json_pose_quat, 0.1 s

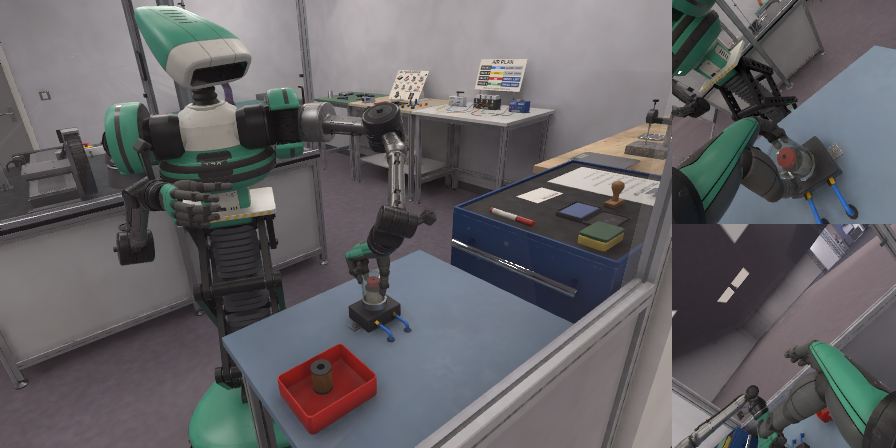R 420 36 353, 16 99 -4, 98 -15 8, 96, tips 15 -12 123, 21 106 124, 4 106 125, -13 107 122, -28 104 102. L 430 330 96, 0 -1 -100, 93 36 0, 55, tips 16 -12 124, 24 -83 125, 5 -81 125, -10 -43 56, -22 -42 51. Base. Camera 1204 127 611, -90 15 -41, 20 98 -7
{"right": {"position": [0.420, 0.036, 0.353], "rotation": [0.427, -0.528, -0.491, -0.546], "gripper": 0.096, "thumb": [0.015, -0.012, 0.123], "index": [0.021, 0.106, 0.124], "middle": [0.004, 0.106, 0.125], "ring": [-0.013, 0.107, 0.122], "little": [-0.028, 0.104, 0.102]}, "left": {"position": [0.430, 0.330, 0.096], "rotation": [0.001, 0.566, 0.824, -0.003], "gripper": 0.055, "thumb": [0.016, -0.012, 0.124], "index": [0.024, -0.083, 0.125], "middle": [0.005, -0.081, 0.125], "ring": [-0.010, -0.043, 0.056], "little": [-0.022, -0.042, 0.051]}, "base": [0.000, 0.000, 0.000]}

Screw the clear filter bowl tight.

{"left": {"position": [0.430, 0.331, 0.097], "rotation": [0.002, 0.345, 0.939, -0.005], "gripper": 0.064, "thumb": [0.016, -0.007, 0.124], "index": [0.024, -0.087, 0.125], "middle": [0.005, -0.085, 0.125], "ring": [-0.010, -0.040, 0.061], "little": [-0.021, -0.040, 0.054]}}
